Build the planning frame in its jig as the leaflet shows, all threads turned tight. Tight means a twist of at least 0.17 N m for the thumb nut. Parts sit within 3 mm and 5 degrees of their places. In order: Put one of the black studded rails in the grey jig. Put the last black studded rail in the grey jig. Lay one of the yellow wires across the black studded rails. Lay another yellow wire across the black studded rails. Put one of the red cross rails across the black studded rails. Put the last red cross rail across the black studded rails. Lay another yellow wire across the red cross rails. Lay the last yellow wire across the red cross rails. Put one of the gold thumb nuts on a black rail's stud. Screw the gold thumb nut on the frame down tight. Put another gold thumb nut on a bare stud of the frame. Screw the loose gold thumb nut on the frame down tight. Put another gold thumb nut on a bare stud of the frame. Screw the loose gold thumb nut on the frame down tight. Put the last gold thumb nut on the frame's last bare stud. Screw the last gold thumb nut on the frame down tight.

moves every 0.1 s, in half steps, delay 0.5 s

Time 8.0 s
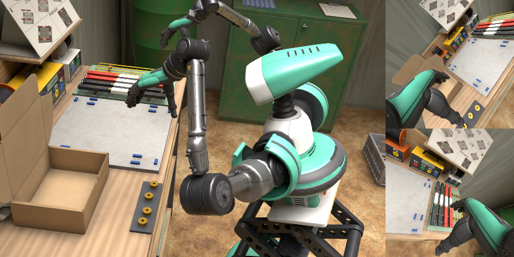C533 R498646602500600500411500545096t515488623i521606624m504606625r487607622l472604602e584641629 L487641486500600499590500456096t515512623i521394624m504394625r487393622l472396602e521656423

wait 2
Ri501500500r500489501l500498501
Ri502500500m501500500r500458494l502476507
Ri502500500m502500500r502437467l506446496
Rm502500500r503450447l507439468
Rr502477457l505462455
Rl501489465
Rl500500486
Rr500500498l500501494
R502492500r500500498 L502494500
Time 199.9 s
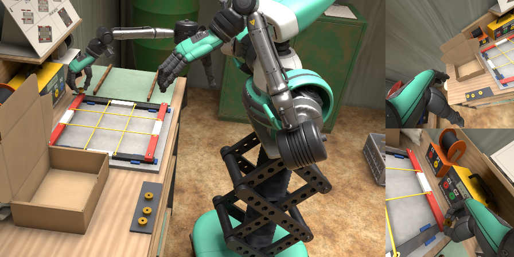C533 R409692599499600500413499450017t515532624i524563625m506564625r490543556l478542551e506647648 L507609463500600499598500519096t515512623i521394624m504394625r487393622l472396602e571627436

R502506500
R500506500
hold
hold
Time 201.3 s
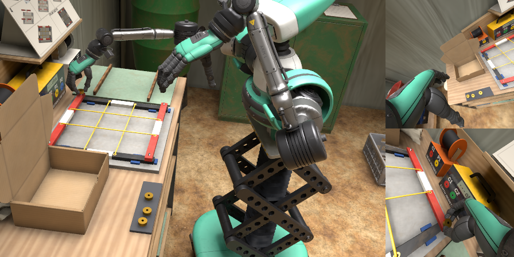C533 R409693599500600500413500450017t515531624i524562625m506563625r490543556l478542551e506648648 L507609463500600499598500519096t515512623i521394624m504394625r487393622l472396602e571627436

hold
R500500498
hold
hold
R502498500
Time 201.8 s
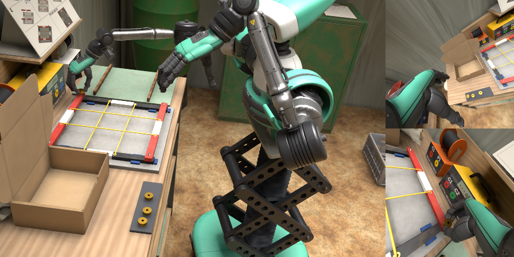C533 R409693599500600500413500450017t515531624i524562625m506563625r490543556l478542551e506648648 L507609463500600499598500519096t515512623i521394624m504394625r487393622l472396602e571627436

R502498502
R500500502
hold
R498498500
hold
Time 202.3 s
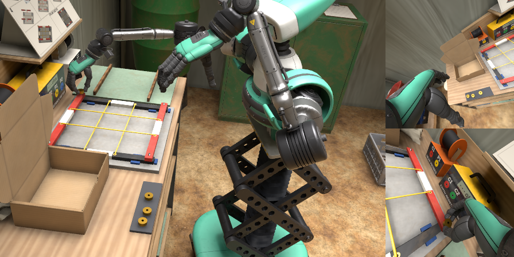C533 R409693599500600500413500450017t515531624i524562625m506563625r490543556l478542551e506648648 L507609463500600499598500519096t515512623i521394624m504394625r487393622l472396602e571627436

hold
R500498498
R500500498
R500500500
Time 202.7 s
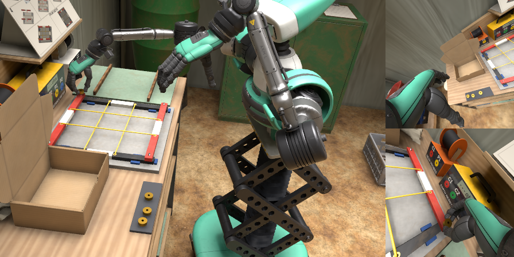C533 R409693599500600500413500450017t515531624i524562625m506564625r490543556l478542551e506648648 L507609463500600499598500519096t515512623i521394624m504394625r487393622l472396602e571627436

R500502500
R500504500
R500504500
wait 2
R498500502500506500500
R498498502500516500500
R498500502500546500500
